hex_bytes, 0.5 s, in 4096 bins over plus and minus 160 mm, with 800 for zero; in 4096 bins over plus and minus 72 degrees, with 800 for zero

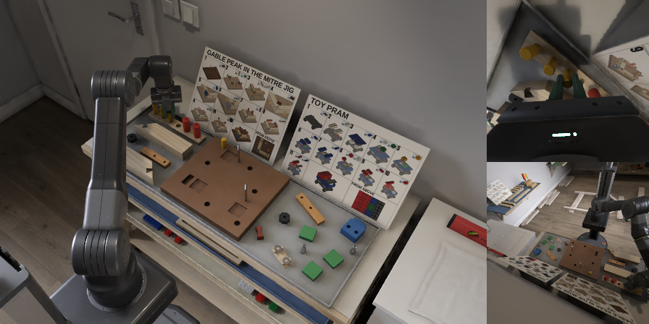R -284 1161 1255, 0 100 0, 99 0 14, 17. Base. Camera 1226, 0 75 66, 100 0 0

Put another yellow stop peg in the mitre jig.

74E85D548800800800FFF800800800
